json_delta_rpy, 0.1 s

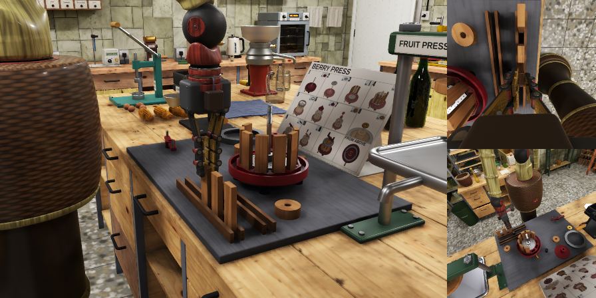R 307 -378 941, 0 1 -100, -100 9 0, 11. Base. Camera -98 -1048 1234, 53 79 -31, 83 -56 0

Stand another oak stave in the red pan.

{"arm": {"position": {"x": 0.0, "y": -0.3, "z": 8.3}, "grip": 0.00}}
